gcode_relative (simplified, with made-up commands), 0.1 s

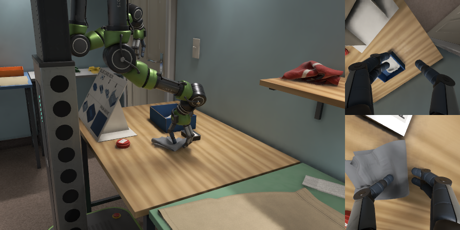R 343 -203 22, 1 -2 -100, 45 -89 2, 38, tips 0 -28 145, 12 27 147, -12 27 146. L 376 308 338, 0 0 -100, 76 66 0, 54, tips 0 36 146, 12 -35 147, -12 -35 146. Base. Camera -278 -1198 537, 48 82 -32, 87 -50 3

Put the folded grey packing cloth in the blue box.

T1 G91 G1 X0.2 Y0.0 Z-0.9 A0.0 B0.0 C0.0 S38.5
T2 G91 G1 X0.0 Y0.0 Z0.0 A0.0 B0.0 C0.0 S54.8
